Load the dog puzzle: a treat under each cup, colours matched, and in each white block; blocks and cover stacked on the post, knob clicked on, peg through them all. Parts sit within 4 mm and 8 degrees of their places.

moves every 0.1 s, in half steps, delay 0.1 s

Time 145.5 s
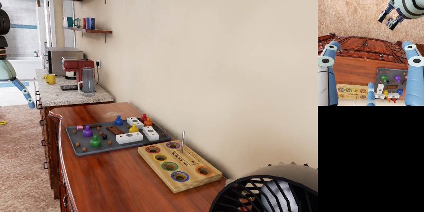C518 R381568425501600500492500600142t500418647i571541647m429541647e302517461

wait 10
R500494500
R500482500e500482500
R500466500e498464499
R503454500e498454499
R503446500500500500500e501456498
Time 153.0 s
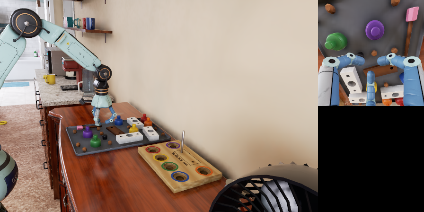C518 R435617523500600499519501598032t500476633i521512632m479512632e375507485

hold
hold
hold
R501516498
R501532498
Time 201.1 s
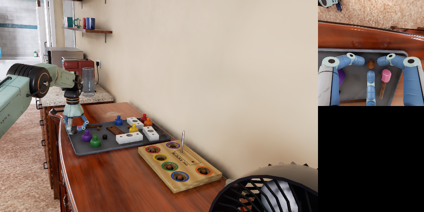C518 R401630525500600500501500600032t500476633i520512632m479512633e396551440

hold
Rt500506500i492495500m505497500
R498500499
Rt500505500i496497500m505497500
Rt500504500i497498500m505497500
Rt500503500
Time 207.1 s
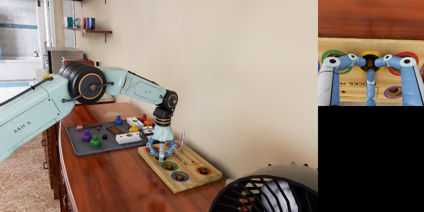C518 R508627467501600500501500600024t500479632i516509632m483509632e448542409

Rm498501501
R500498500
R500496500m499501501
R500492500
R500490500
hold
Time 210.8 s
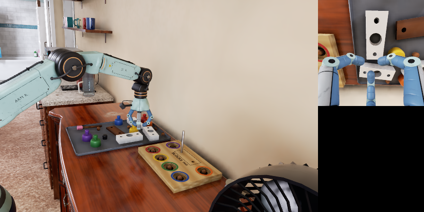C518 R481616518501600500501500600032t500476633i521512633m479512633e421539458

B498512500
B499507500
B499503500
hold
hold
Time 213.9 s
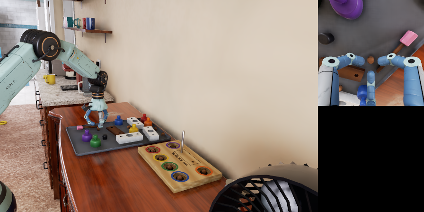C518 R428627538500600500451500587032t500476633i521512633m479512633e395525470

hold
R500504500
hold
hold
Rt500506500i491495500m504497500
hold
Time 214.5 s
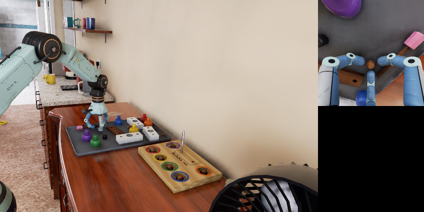C518 R428630538500600500451500587032t500476633i521512633m479512633e395526471

Rt500505500i496497500m505498500
Rt500504500i497498500m505498500
Rm505498500
Rt500501500i499500500m502499500
Rt500502498i496498498m503498498
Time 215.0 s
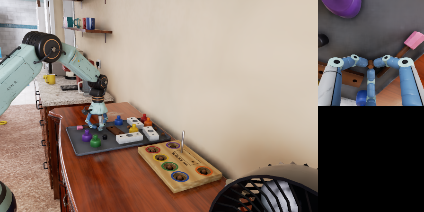C518 R428630538500600500451500587015t500484633i513507633m486508633e395526471

Rt500504497i493496496m506496496
Rt500506496i491494494m508495494
Rt500503498i495497497m504497497
R500494500t500504498m505497497
R500482500i494497496m506496496
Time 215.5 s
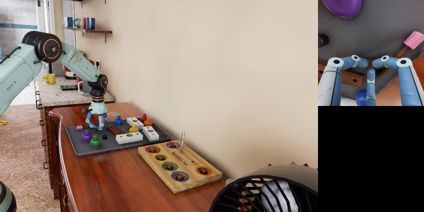C518 R428630538500600500451500587012t500485632i511506632m488507632e395526470

R510464497t500505497i493497496m507496496
R526446489i493496495m507496495
R556446475500502500500m508496495
R590466460501508498500m507496495
R610484450502514497500
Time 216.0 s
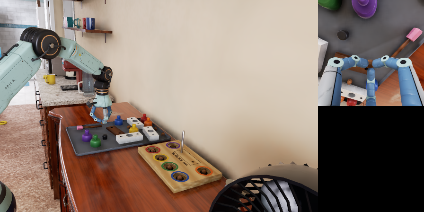C518 R436619534501600500453500588011t500485632i511506632m488507632e396523466

R618494446502518497500
R619498444502520494500i494497496m506496496
R617500448503522492500
R617500448505524494500t500504497
R620500447505526494500
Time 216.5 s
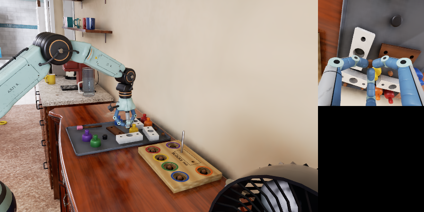C518 R469618520505600503470499595011t500485632i511506632m488507632e409526459

R618500446505526494500
R618500446505524494500
R618500446505522494500
R617502448504520495500
R609504452504516495500
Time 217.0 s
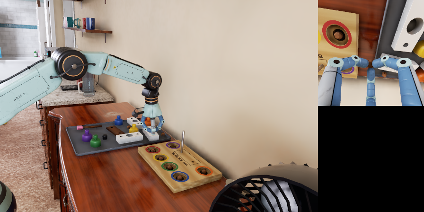C518 R501617505510599506492495600012t500485632i511506632m488507632e424537454

R595506456504514495500
R571508468502510497500
R544514481
R524516491
R510508497
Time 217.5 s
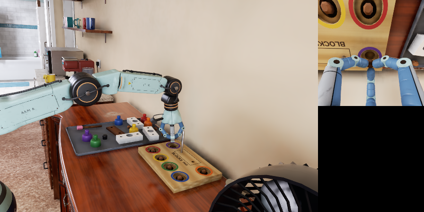C518 R521620496512599507501493600012t500485632i511506632m488507632e437557451

hold
hold
R499500502501500498500
hold
hold
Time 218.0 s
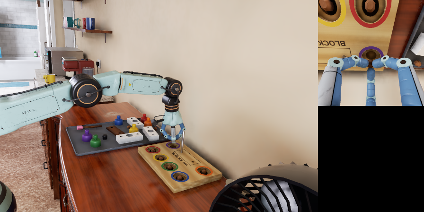C518 R522620496513599507501493600012t500485632i511506632m488507632e437558450

hold
R502516501
R502530501
R500534503
R502526501
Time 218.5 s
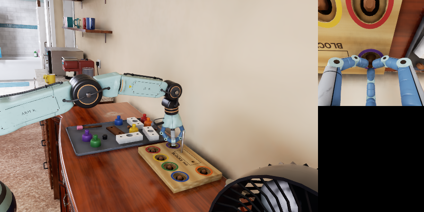C518 R522624496513599507501493600012t500485632i511506632m488507632e438559451

R500516500
hold
hold
hold
Rt500503498i495498497m505497497
Rt500501499i498499499m502499499
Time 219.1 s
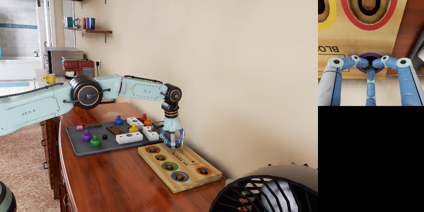C518 R522627496513599507501493600012t500485632i511506632m488507632e438560451

R500498500t500499500i501501500m499501500
Rt500496500i503502500m497502500
Rt500494500i505503500m495503500
Ri507504500m494503500
hold
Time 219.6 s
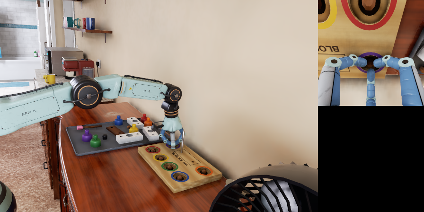C518 R522627496513599507501493600020t500480632i514508632m484509632e438560451

Rt500499501i504502501
Rt500499501m499501501
R500498500
R500496500
R500494500
R500492500
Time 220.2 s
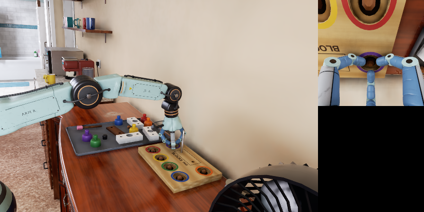C518 R522627496513599507501493600027t500478633i519511633m481511633e438560451

R500494500
hold
hold
R500488500t500497500i503502500m498501500
R497474498
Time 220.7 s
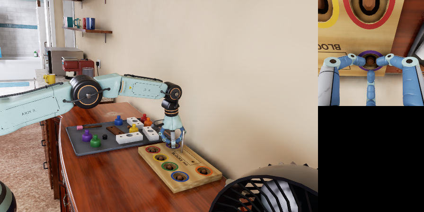C518 R522625496513599507501493600028t500478633i519511633m481511633e438559451

R485456486499496502500
R470444473496492505500
R454430455493482510500
R442428444490472513500
R441432446490472513500
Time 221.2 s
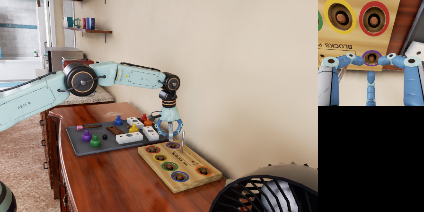C518 R516613491510599505493495600033t500475633i522512633m479512633e434546447

R449446454492478511500
R462460467493486510500
R477474478497492508500
R488488489499496504500
hold
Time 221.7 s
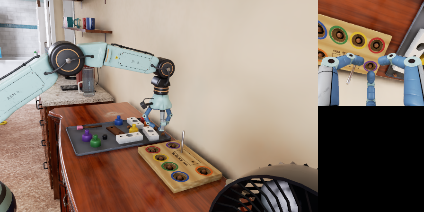C518 R504600479500600500476500597033t500475633i522513633m479512633e426530441

hold
hold
R499490502t500499500i501500500m499501500
R493478502
R468480509t500499500
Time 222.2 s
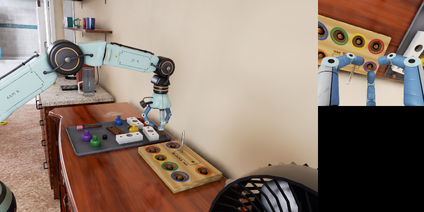C518 R503598479500600500475500597034t500475633i522513633m479512633e426530441

R441488516
R412502524
R394516528
R386524529
R384526531
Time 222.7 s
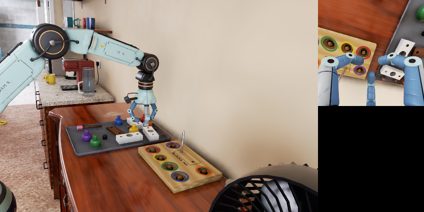C518 R485598484500600500475500597035t500474633i523513633m478513633e413517440

R382526531
R384526531
R384528531
R391526528
R404526525
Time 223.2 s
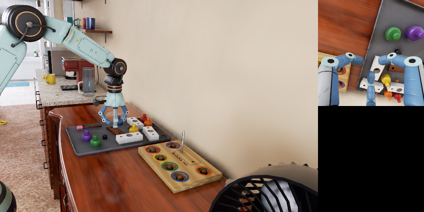C518 R453605492500600500476500597035t500474633i523513633m478513633e396506439

R422524521
R448524513
R472522507500500500500
R490514503
hold
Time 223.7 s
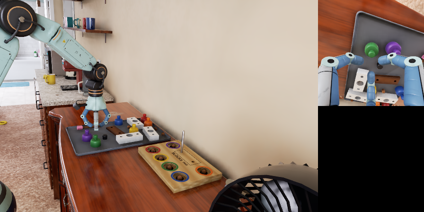C518 R435612497501600500476500597035t500474633i523513633m478513633e390503440

R500500500
hold
R500504500
R500516500
R498532499
R498540499
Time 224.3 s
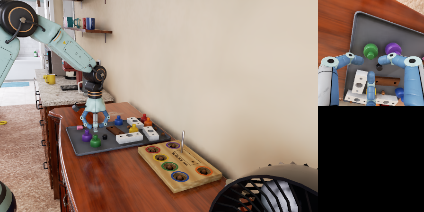C518 R434614497500600500476500597035t500474633i523513633m478513633e390504440

R498540499
R498532499
R500524497
R501514498
hold
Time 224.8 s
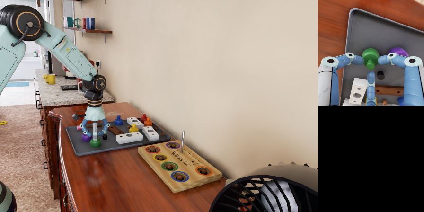C518 R434623497500600500476500597035t500474633i523513633m478513633e393506444

hold
hold
Rt500512500i489494500m511494500
hold
Rt500511500i489494500m511493500
Rt500502500m505496499
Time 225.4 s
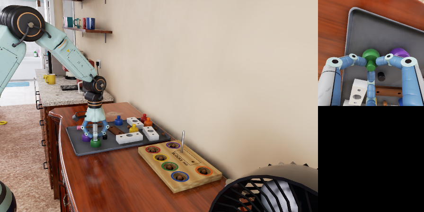C518 R434624497500600500476500597019t500483633i516509633m485509634e393507444

Rt500498498i497499497m503498497
Rt500502496i493496493m507496493
Rt500506495i490495491m511495491
Ri490495493m511495492
R500494500m510495493
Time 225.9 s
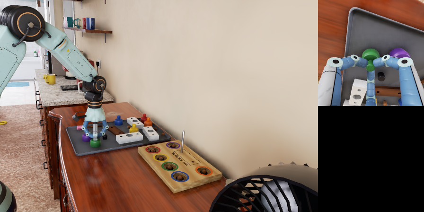C518 R434624497500600500476500597013t500484631i513506632m487507632e393507444

R500482500
R512472494
R532464481
R560468467
R584478455499502502500
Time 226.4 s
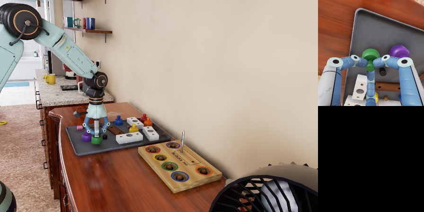C518 R437619495500600500475500597013t500484631i513506632m488507632e393505441

R597486448499504502500
R603492442500506500500
R603494442501506498500
R603494442500506497500
R602494444498506499500
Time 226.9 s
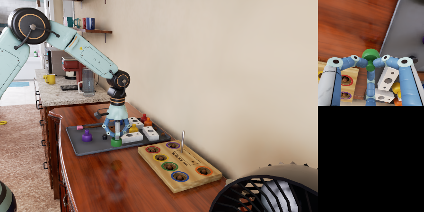C518 R463614480499600501479499598013t500484631i513506632m488507632e403509437

R602494444498506499500
R602494444498506499500
R603494442500506497500
R603494442501506498500
R599494444
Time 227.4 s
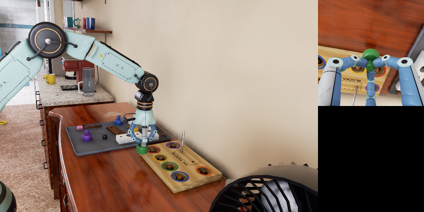C518 R491612465500600500485500599013t500484631i513506632m488507632e418518433

R590496450498504499500
R576500459
R558506469
R536514479i491495494
R517514490
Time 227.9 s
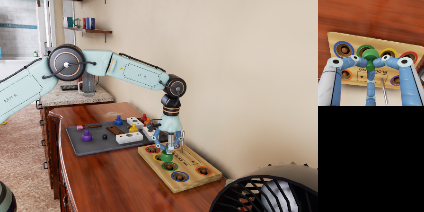C518 R514612452499600500488500599013t500484631i513506632m488507632e433533429

hold
hold
hold
R500516503500502497500
R500532503
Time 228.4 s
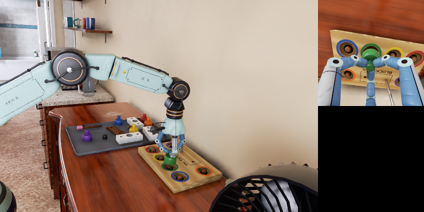C518 R516613451500600500488500599013t500484631i513506632m488507632e434535429

R499532502500500497500
R500524500
R500512500
hold
hold
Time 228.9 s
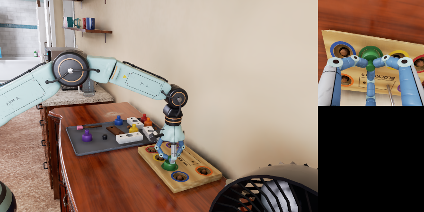C518 R516620451502600499488501599013t500484631i513506632m488507632e435536430

hold
Rt500504497i494496496m507495495
Rt500501499i498498499m503498499
Rt500499500i501501500m499501500
Rt500497500i502502500m497502500
Rt500495500i504503500m496503500
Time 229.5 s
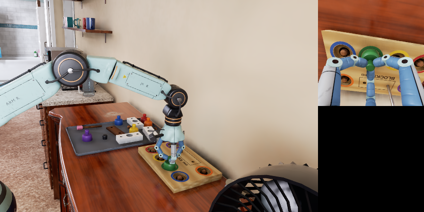C518 R516620451502600499488501599015t500483632i514506632m487507633e435536430

Rt500491501i508506500m491506500
Rt500494501i507505500m493504500
Ri504503500m496503500
hold
hold
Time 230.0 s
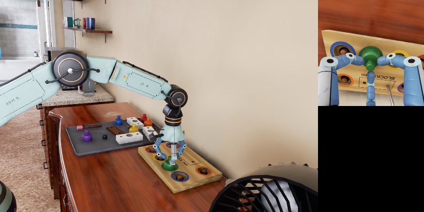C518 R516620451502600499488501599034t500474632i522512632m479512632e435536430

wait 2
R500488500i501501500m499500500
R499476504
R490464520
R478462543
R463470572
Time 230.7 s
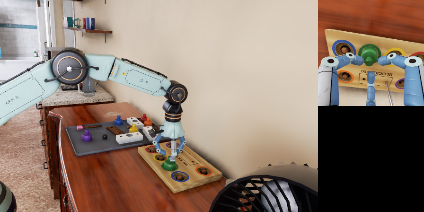C518 R515616453502600500488501599035t500474632i522513632m478513633e433534430

R452484594
R448494603500502503500
R448496603
R448498606
R447498608500502500500
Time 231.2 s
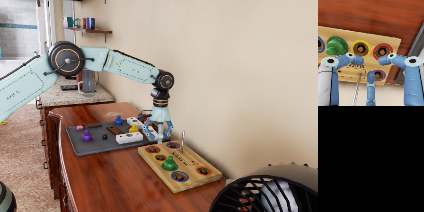C518 R503611477501600499489501599035t500474632i522513632m478513633e427530441

R446498605
R446498605502502501500
R446498605
R447498608502502501500
R448498603
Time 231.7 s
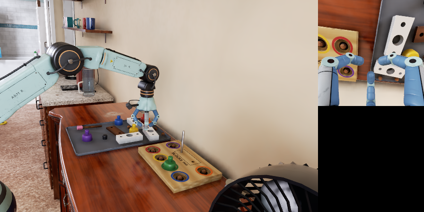C518 R488610507501600499491501600035t500474632i522513632m478513633e421533455

R450500600502502501500
R455502586
R463506572
R478512546
R488516526
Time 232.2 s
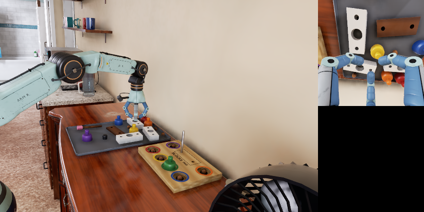C518 R475611532500600500492500600035t500474632i522513632m478513633e417544469

R496512509
hold
R500500500
hold
R500502500
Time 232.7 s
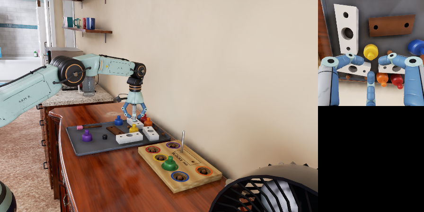C518 R474613535500600500492500600035t500474632i522513632m478513633e416546471

R500516500
R500530500
R500538500
R500538500
R501532498
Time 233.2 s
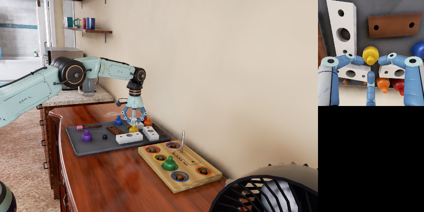C518 R474619536500600500492500600035t500474632i522513632m478513633e417547471

R501524498
R500512500
hold
hold
hold
Rt500512500i490494500m510494500
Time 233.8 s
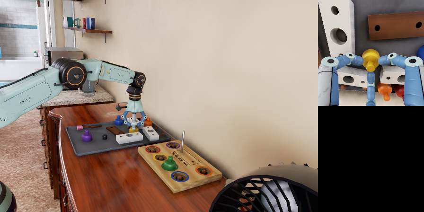C518 R474624535500600500492500600035t500474632i522513632m478513633e417548471

hold
Rt500511500i490494500m511494500
Rt500499499i498499499m502499499
Rt500500498i497498497m504498496
Rt500503496i493496494m507496493
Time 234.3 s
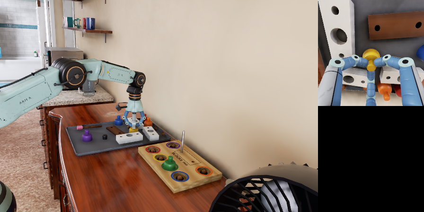C518 R474624535500600500492500600016t500484633i514508633m486508633e417548471

R500494500m508495494
R500480500t500506497i492496495m508495495
R507464488t500504498i494498497m506497497
R515454466
R531456436
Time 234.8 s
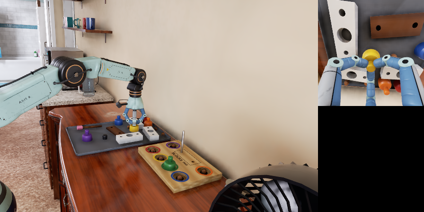C518 R475618533500600500492500600014t500485631i513507631m487507632e417547470

R547470408i494497497
R557484390
R559492384
R559494382
R558494383i493497496m507496496
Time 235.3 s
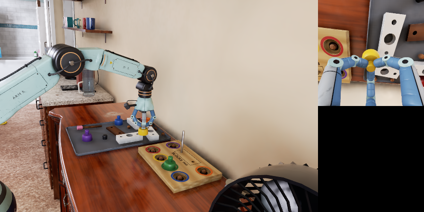C518 R488612506500600501492499600014t500485631i513507632m487507632e421534456

R556494385
R556496385i494497496m506496496
R553496392
R547500408
R536506429
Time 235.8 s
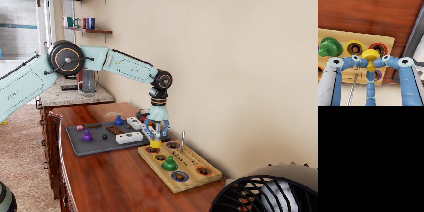C518 R503611476500600501492499600014t500485631i513507631m487507632e426530441

R522514457
R511514478
hold
hold
hold
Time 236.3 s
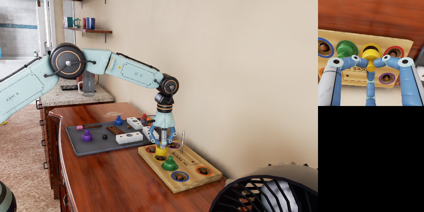C518 R508614467500600500492500600014t500485631i513507631m487507632e430532436

R500512500499500502500
R500524500
R500526500
R500522500
R500518500
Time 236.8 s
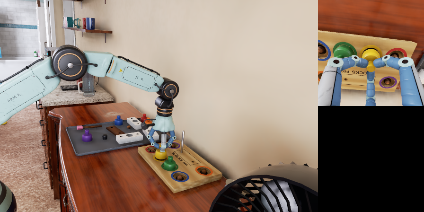C518 R508618467499600500492500600014t500485631i513507631m487507632e431533436

R500514500
R500508500
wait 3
Rt500502499i497498498m503498498
Rt500501500i499500500m501500500
Rt500498500i502501500m498501500
Rt500496500i503502500m497502500
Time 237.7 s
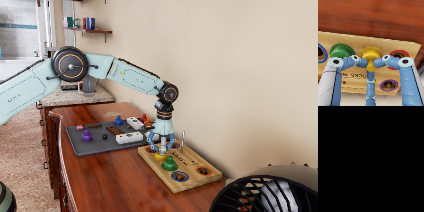C518 R508621467500600500492500600015t500484632i514507632m486507632e431534437

Rt500491500i507504500m492504500
Ri507504500m493505500
Rt500495501i505503501
hold
hold
